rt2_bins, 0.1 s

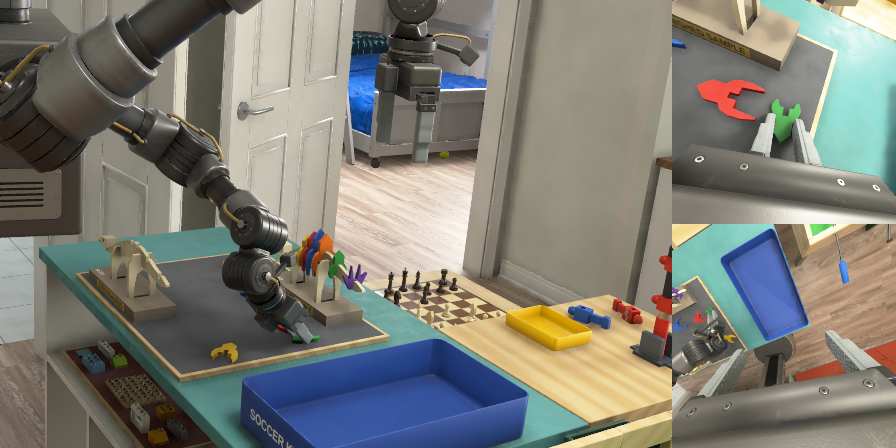R 566 -263 1263, 0 0 -100, 0 -100 0, 110. L 592 127 788, 62 25 -74, 38 -93 1, 25. Camera -66 -1503 1577, 38 87 -30, 92 -37 9

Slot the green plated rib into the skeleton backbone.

0 128 128 128 128 128 128 0 128 128 128 128 128 128 229
